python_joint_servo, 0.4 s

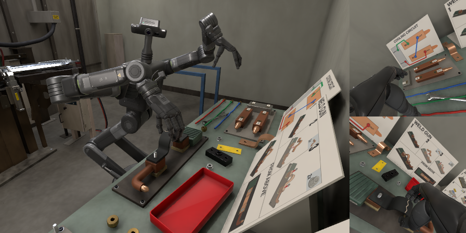R joints 76 113 -48 116 92 -70 25, 355 -524 113, 0 -1 -100, 96 -27 0, 50, tips 15 14 125, 21 79 125, 4 79 125, -12 80 122, -27 81 109. L joints 119 3 -60 79 66 -114 66, 501 -45 267, 0 0 -100, -100 0 0, 96, tips 15 12 123, 21 -106 124, 4 -106 125, -13 -107 122, -28 -104 102. Torso joints 182. Base. Camera 538 -1095 437, -25 88 -40, 96 28 1
right.servo_j([1.321, 1.971, -0.831, 2.023, 1.605, -1.223, 0.432])
right.gripper.move(0.050)
right.move_thumb(0.015, 0.014, 0.125)
right.move_index(0.021, 0.079, 0.125)
right.move_middle(0.004, 0.079, 0.125)
right.move_ring(-0.012, 0.080, 0.122)
right.move_little(-0.027, 0.081, 0.109)
left.servo_j([2.080, 0.050, -1.042, 1.380, 1.144, -1.988, 1.158])
left.gripper.move(0.096)
left.move_thumb(0.015, 0.012, 0.123)
left.move_index(0.021, -0.106, 0.124)
left.move_middle(0.004, -0.106, 0.125)
left.move_ring(-0.013, -0.107, 0.122)
left.move_little(-0.028, -0.104, 0.102)
torso.move(0.182)
base.move(0.000, 0.000, 0.000)

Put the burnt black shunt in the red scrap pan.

right.gripper.move(0.037)
right.move_thumb(0.015, 0.020, 0.125)
right.move_index(0.021, 0.071, 0.125)
right.move_middle(0.004, 0.071, 0.125)
right.move_ring(-0.012, 0.072, 0.122)
right.move_little(-0.027, 0.071, 0.109)
